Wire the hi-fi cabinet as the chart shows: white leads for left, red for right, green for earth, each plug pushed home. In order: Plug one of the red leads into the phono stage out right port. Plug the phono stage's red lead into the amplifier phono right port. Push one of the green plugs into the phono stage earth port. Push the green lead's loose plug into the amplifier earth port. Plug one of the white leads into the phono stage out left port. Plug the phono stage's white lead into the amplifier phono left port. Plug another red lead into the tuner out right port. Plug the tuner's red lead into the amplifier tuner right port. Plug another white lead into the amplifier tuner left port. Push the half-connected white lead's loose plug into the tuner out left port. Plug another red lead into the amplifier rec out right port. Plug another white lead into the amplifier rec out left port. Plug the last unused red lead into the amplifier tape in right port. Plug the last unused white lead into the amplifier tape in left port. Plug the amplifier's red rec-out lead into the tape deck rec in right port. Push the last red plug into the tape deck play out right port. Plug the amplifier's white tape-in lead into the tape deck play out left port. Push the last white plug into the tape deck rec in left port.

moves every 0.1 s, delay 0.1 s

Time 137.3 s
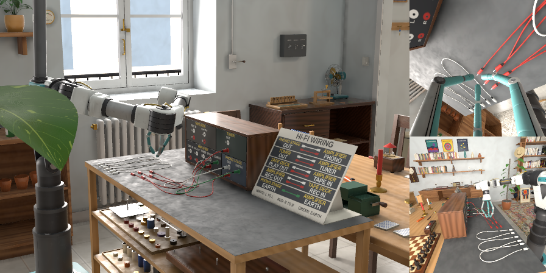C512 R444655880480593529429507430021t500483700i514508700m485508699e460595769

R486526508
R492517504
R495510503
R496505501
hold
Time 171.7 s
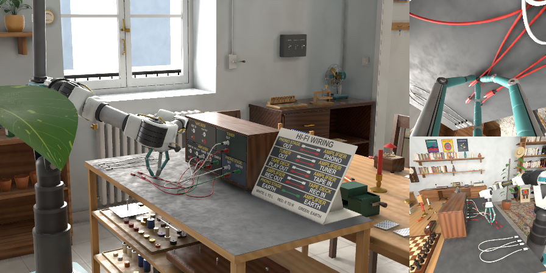C512 R445676867481593530426507433012t500487700i509509698m489506700e452605757

Rt500501500i503498501m502499499
Rt500508498i497495498m510494496
R497502502t500509497i496494498m511493496
R497497502t500509497i494493498m511493496
R498489501500501500500t500509497i494493498m511492495
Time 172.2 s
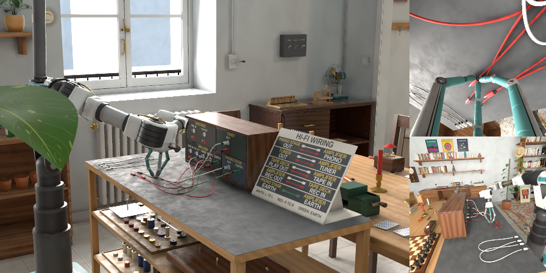C512 R445677867481593531426507433008t500488699i506507697m492506699e452605757

R499478502500503500500t500510497i493492497m512491495
R501466503500508500500t500512496i491492496m513490494
R505454508500520500500t500513495i490492495m513489493
R511446515500534500500t500514495i489491495m514488493
R519448524500546500500t500515495i488490494m516488492
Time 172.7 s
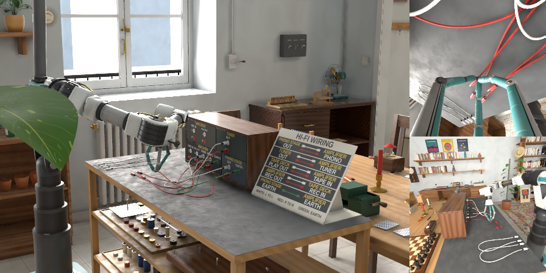C512 R445668868484593532421507439005t500488698i504505697m495506698e453602756

R526455532500553500500t500516494i487490493m517487491
R531469537500557500500t500517494i486489493m519486490
R535480541500559500500t500518494i484488492m520485490e518497548
R538493543500560500500t500518493i483487491m521484488
R539503545500560499500t500519493i481487490m521484488
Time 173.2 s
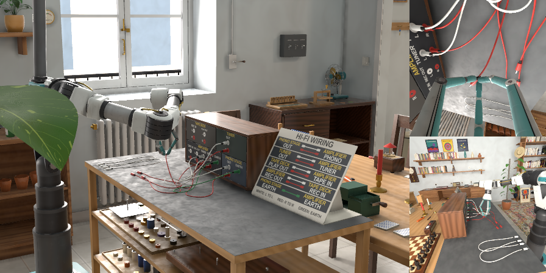C512 R459653881510594534401507510000t500495697i505502696m497503698e460599772

R538516543500557499500t500495503i504503503m494503502
R535524539500550499500
R524521527500534499500m495502502
R513513514500519499500
hold
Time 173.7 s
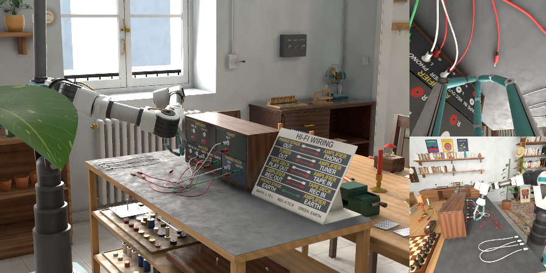C512 R473658895528594521426507567006t500490700i508504699m492505699e462603792

hold
R499499500
hold
Rt500499500i501501500m499501500
R497495498500495500500t500494500i506504500m494503500
R494491495500488500500t500494500
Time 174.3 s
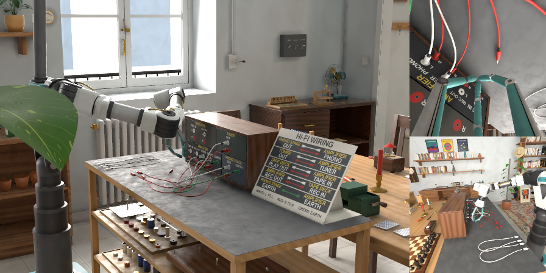C512 R475660896530594519431507572009t500489700i509505699m491505700e462603794

R487488488500476500500
R479488482501465500500m499501500
R473494476501457500500
R469502474501453500500
R472510477501458500500
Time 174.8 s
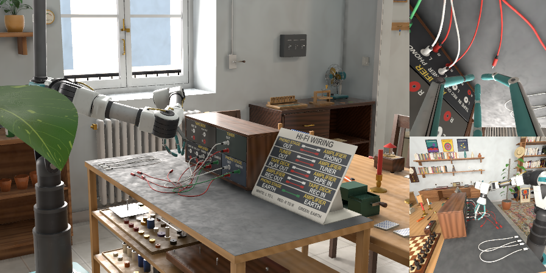C512 R468657891520593529409507540020t500484700i514508699m486508700e461602780

R478516483501466500500
R485517490500478500500
R491516495500488500500
R495512499
R497509502
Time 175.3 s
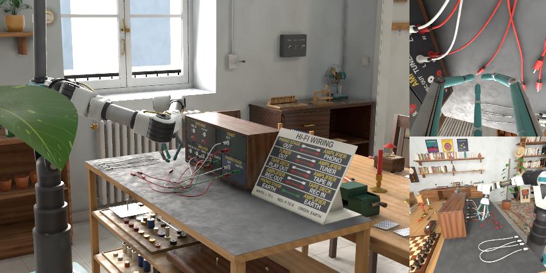C512 R461662885509593535400507505020t500484700i515508699m486508700e458603772

hold
hold
hold
hold
R497515501500502500500
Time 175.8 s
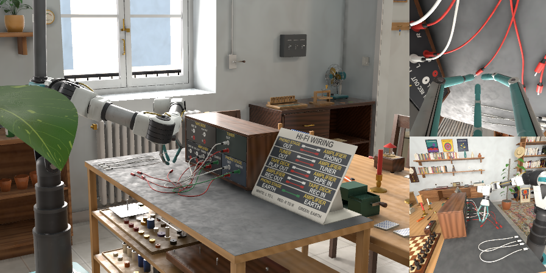C512 R460665886508593535400507504020t500484700i514508699m486508700e458605772

R496530501500503500500
R496538500500503500500
R497533500e496510496
R498521500
hold
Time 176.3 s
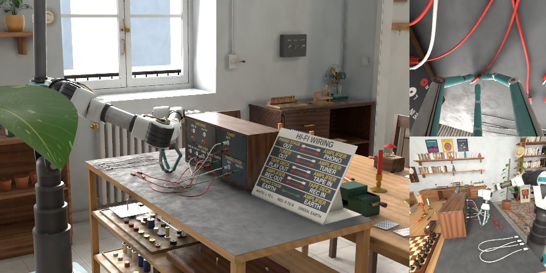C512 R460676886509593535400507506020t500484700i514508699m486508700e457608772

R499505500
Ri504502503
Ri505502503
Ri507503504
Ri509503504
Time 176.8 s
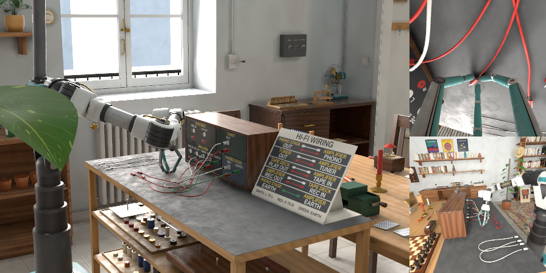C512 R460677886509593535400507507017t500484700i509507697m486508700e457608772

hold
Ri511504505
Rt500504500i504501504m504498500
Rt500505500i501499503m505497500
Rt500506500i500499502m505497500
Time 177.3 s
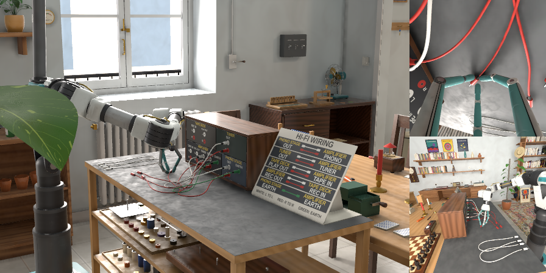C512 R460676886509593535400507507014t500485700i509506698m488507700e457608772

Rt500509497i494495498m510494496
Rt500521491i480487490m524486488
Rt500529486i470481483m533480481
R498500500i472480484m528479483
R498494500t500530486i469477481m530476480
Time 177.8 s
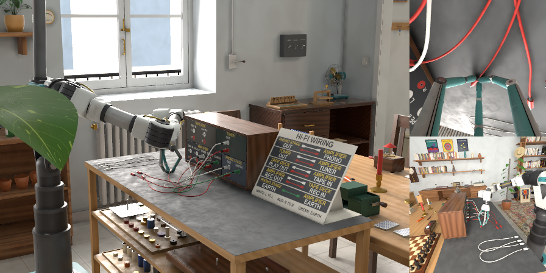C512 R460677886509593535400507507005t500489698i504506696m496507698e457609772

R498487501500502500500t500531486m531475480
R500477503500507500500t500530486i471477481m530475480
R504470506500515500500t500522491i480482488m521480487
R512467512500527500500t500521491i482482489m519480488
R521469519500538500500
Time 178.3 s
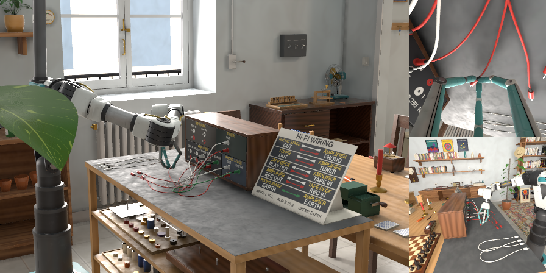C512 R461671887512593534402507516005t500489698i504506696m495506698e458607773

R529477526499546500500m519480488
R533487529499548500500
R531497527499542499500t500524491i481482489m519480488
R526504522500532499500t500523491i482482489m517480489
R518507515500520499500t500524490i481482488m518479488
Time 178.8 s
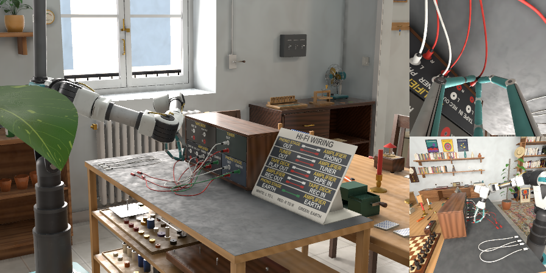C512 R474665896528594521426507567004t500488698i504505696m495505698e460607790

R513507509i482482489m517480488
R508505506m517480489
R505502504i483482490
hold
R501499501
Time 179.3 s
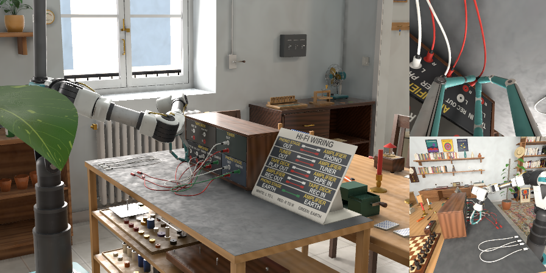C512 R479667899531594518435507576004t500488698i504504696m495505698e460608797

Rt500525490m516479489
hold
hold
R501498502499502504500e501496505
R504498504498505507500t500526489i484482489m515479489
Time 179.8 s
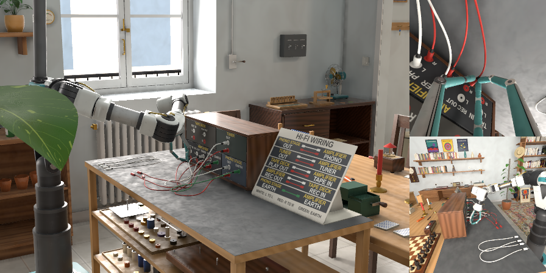C512 R479667899531593518435507576004t500488698i504504696m495505698e460608797

R506498505498505507500
R507499505498503505500
R508498505
R509498506500500500500t500527489i485481490m514478490
R509499507502500497500
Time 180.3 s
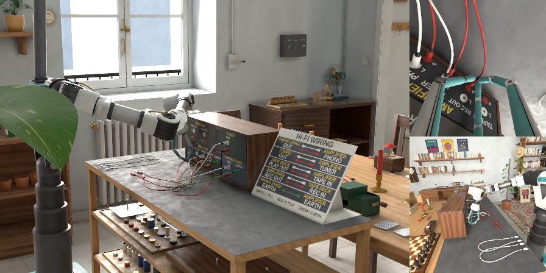C512 R482667900525596514438505578004t500488698i504504696m494505698e461607802

R509499507503500494500
R511499507504500493500
R513498507503500494500t500530487i481479487m517476487
R511498506t500533485i477477485m520473485
R510498505i473475482m523471482
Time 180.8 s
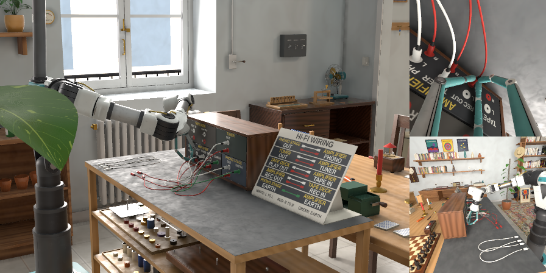C512 R485667903530594517438505578004t500488698i505504696m496505698e460607802

Ri467479480m533478478
Ri467480480
Rt500532486i467479480
R505497503501500498500
Rt500528488
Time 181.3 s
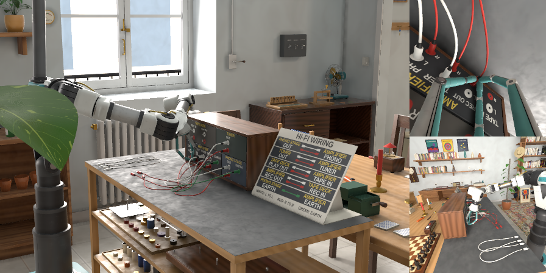C512 R486667903530594517438506578004t500490697i506506697m498507697e460607802

hold
R504498503
R503498502t500519493i477485488m521484487
R500499501t500505499i494496498m505496498
R496497499t500499500i500500501m499500500
R493493498t500499500i501500500m498501500
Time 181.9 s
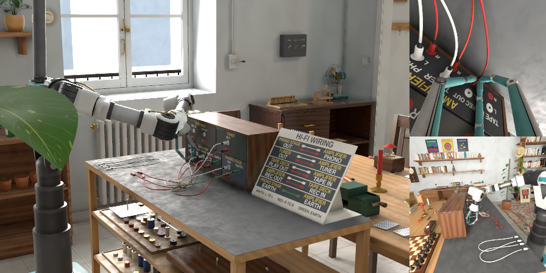C512 R486667903531593518438506578006t500489697i508507698m498507697e460607802

R490488496500498500500t500499500i500500499m498501500
R486482495500492500500
R481479495500483500500t500498501i502501501m495502501
R472477495500469500500t500497501i504501501m492501501
R462476496500455500500t500497502i505501502m492501502
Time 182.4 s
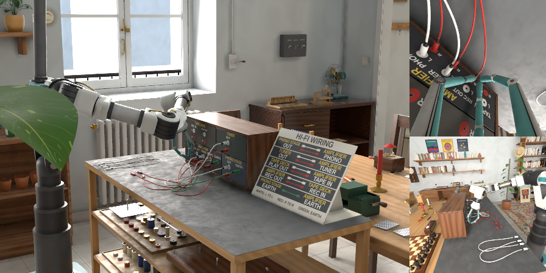C512 R481661902529593523427506568013t500486698i510508698m492509698e461605797

R452477498500446500500t500498501m495500501
R444479500500440500500t500498501m497500501
R439483502500438500500i501500500
R436486503500437500500
R434488504500437500500
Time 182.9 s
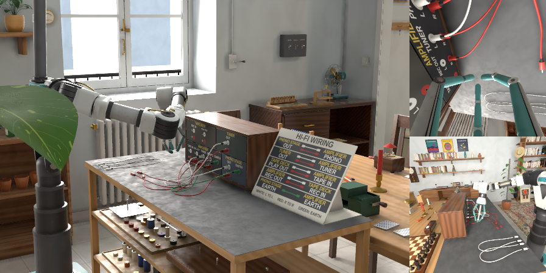C512 R459654902505593536400506497020t500483700i514508699m486509700e461604790

R433490506500437500500
R432492507500437500500
R431494508500437500500
R430496509501437500500
R429498510501437500500
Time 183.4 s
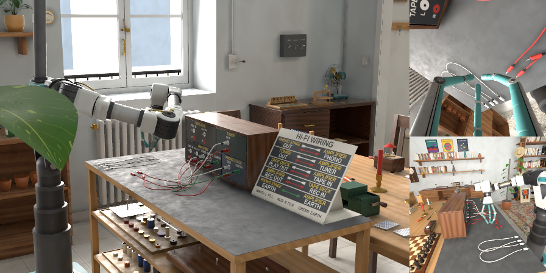C512 R433652904479593529430507429020t500483700i514508699m486509700e461605797

R428501510500437500500
R428503510500437500500
R428507510500437500500
R429510510500438500500
R433514509500441501500
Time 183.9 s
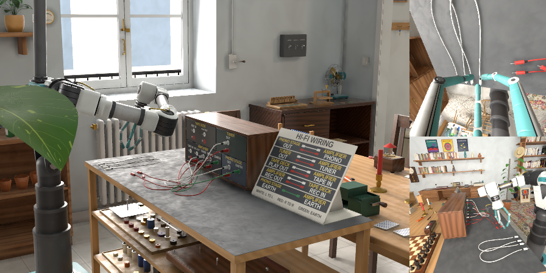C512 R405653906465593504508507401020t500483700i514508699m486509700e458607819

R440518507500447500500
R451521505500461500500
R464522502500475500500
R476520500500487500500
R486517499
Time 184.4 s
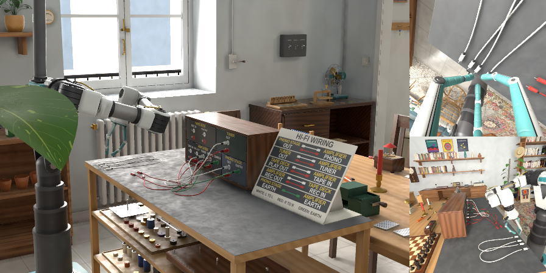C512 R385661907468593483562506422020t500483700i514508699m486509700e448609841

R491512499
R495508498
hold
R498501499
hold
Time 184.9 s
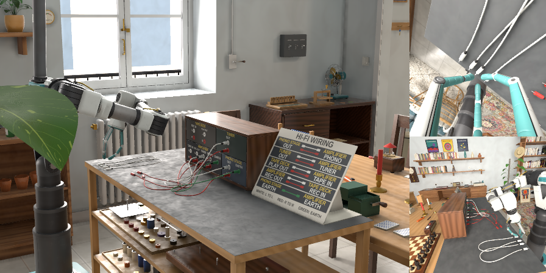C512 R382665906469593482564507424020t500483700i514508699m486509700e447611843

hold
R500515503500499500500
R501530504500497500500
R502538504
R501534503
R500522501
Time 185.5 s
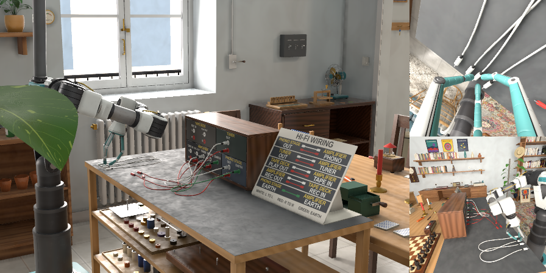C512 R383673907469593481566507425020t500483700i514508699m486509700e446614842

R499511500
hold
Ri504502503
Ri506502504
Ri507503504
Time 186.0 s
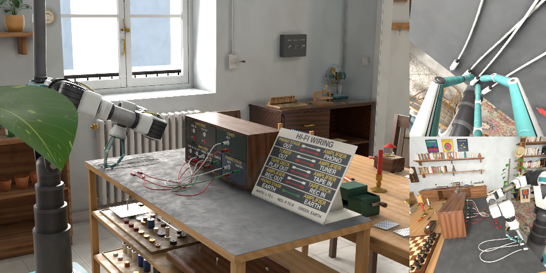C512 R383677908469593481566507425017t500483700i510506697m486509700e445616842

Ri509503504
Ri510504505
Ri511504505
Ri512505505
Rt500501500i510504505m501499500
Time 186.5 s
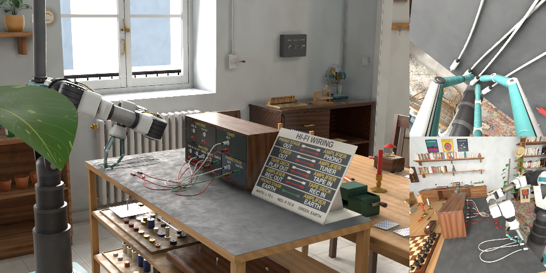C512 R383676908469593481566507425017t500483700i509506698m486509700e445616842

Rt500505500i501500503m505497500
Rt500505500i500499502
Rt500501500i503500502m501499500
Rt500513495i488492495m515491493
Rt500525489i474483486m529483484
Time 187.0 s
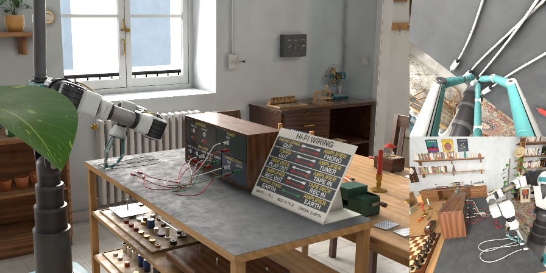C512 R383677908469593481566507425011t500486700i507506698m490506700e445616842

Rt500532484i466478479m536478478
R498498499t500532485m532477479
R498492499t500530486i468477480m531476480
R500484499500504500500m531475479
R503477498500510500500t500522491i477483487m523480486
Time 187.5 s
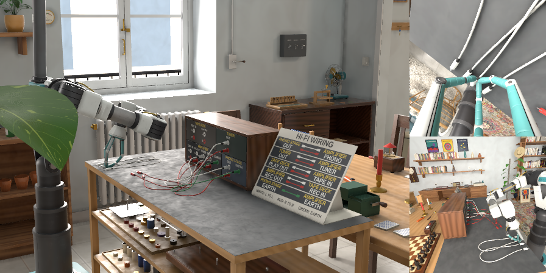C512 R383675907469593481566507425004t500489697i503506696m495506697e445615842

R510472495500522500500t500520493i480484489m520481488
R519468492500536500500
R529468488500549500500t500521492
R538471485500557500500
R544476483500562500500
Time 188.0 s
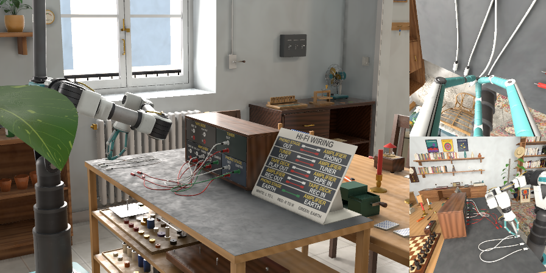C512 R389665906465593495531507405004t500488698i503505696m495505698e451613833

R548479482500563501500
R550483482500564501500
R552486483500564500500
R553488484500564500500t500525490i476482486m524478485
R555490485500564500500t500528488i472480483m527476482
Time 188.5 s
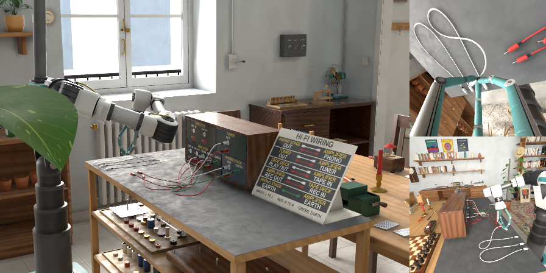C512 R410658901473593524449507415004t500488698i503505696m495505698e459611805

R557492485500564500500t500531486i469478480m531474479
R559494487500564500500
R561496489500564500500
R562497491500564500500
R565499493500564500500
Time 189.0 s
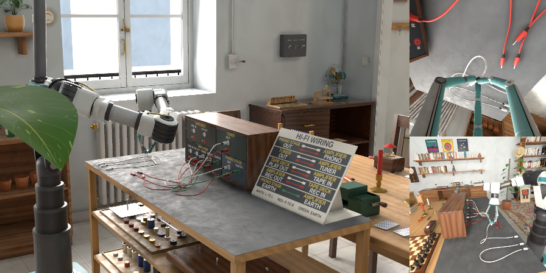C512 R437656896504593536401507492004t500488698i500505696m493504698e460607788

R567500496500564500500
R567502499500561499500t500522491i480484488m527484485
R565502503499556499500t500520492i483485489m526486486
R559504507499544499500t500524491i479482487m530483484e502498523
R552504509500530499500t500527489i475480484m533481481e502496517
